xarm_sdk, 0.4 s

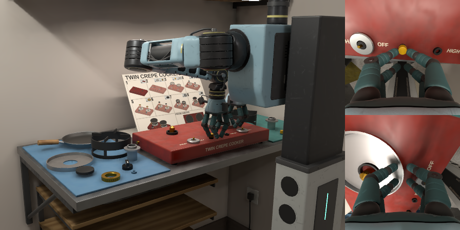R 356 -163 79, 1 2 -100, -99 -17 -1, 16, tips 19 -17 131, 19 16 131, -19 16 131, -19 -16 131. L 281 17 84, 0 0 -100, 5 -100 0, 14, tips 18 15 131, 19 -15 132, -19 -11 130, -19 11 130. Base. Camera -664 938 464, 77 -59 -23, -60 -80 1
right.set_servo_cartesian([356.4, -163.1, 79.1, -179.2, 1.2, -80.1])
right.set_gripper_position(124)
right.move_thumb(19.0, -16.5, 131.3)
right.move_index(18.6, 16.0, 130.9)
right.move_middle(-18.6, 16.1, 131.0)
right.move_ring(-18.6, -16.4, 130.7)
left.set_servo_cartesian([280.7, 16.7, 84.2, -180.0, 0.1, 3.0])
left.set_gripper_position(107)
left.move_thumb(18.3, 15.0, 131.1)
left.move_index(18.6, -15.2, 131.6)
left.move_middle(-18.6, -11.2, 130.3)
left.move_ring(-18.6, 10.8, 130.2)
base.move(0.0, 0.0, 0.0)

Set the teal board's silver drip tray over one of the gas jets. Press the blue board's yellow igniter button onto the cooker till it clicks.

right.set_servo_cartesian([355.6, -163.6, 88.5, -179.4, 1.3, -80.1])
right.set_gripper_position(161)
right.move_thumb(18.6, -22.5, 131.5)
right.move_index(18.6, 19.4, 130.9)
right.move_middle(-18.6, 19.5, 131.0)
right.move_ring(-18.6, -19.9, 130.7)
left.set_servo_cartesian([280.8, 17.0, 85.7, -179.9, 0.1, 3.0])
left.set_gripper_position(86)
left.move_thumb(18.1, 13.9, 131.0)
left.move_index(18.6, -14.8, 131.7)
left.move_middle(-18.6, -12.5, 130.4)
left.move_ring(-18.6, 11.7, 130.8)
base.move(-0.2, -0.1, 0.0)
